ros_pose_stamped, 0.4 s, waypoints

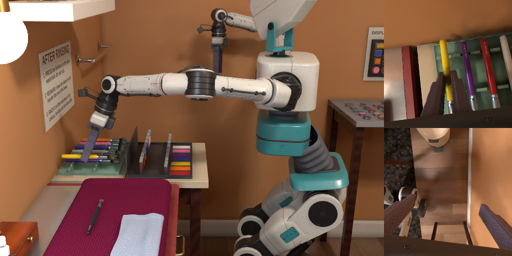R 339 -414 214, 0 0 -100, 0 -100 0, 128. L 677 359 55, 39 7 -92, 17 -99 0, 13. Base. Camera 94 1713 580, 16 -95 -28, -99 -17 1
right_pose: {position: {x: 0.3385, y: -0.4144, z: 0.2139}, orientation: {x: 1.000, y: 0.000, z: 0.000, w: 0.000}}
right_gripper: {position: 0.1280}
left_pose: {position: {x: 0.6770, y: 0.3592, z: 0.0548}, orientation: {x: -0.976, y: -0.083, z: -0.200, w: 0.017}}
left_gripper: {position: 0.0126}
base: {forward: 0.0000, left: 0.0000, turn_left: 0.000}

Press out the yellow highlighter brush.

right_pose: {position: {x: 0.3385, y: -0.4144, z: 0.2140}, orientation: {x: 1.000, y: 0.000, z: 0.000, w: 0.000}}
left_pose: {position: {x: 0.6530, y: 0.4061, z: 0.1189}, orientation: {x: -0.968, y: -0.107, z: -0.226, w: 0.035}}
left_gripper: {position: 0.0000}
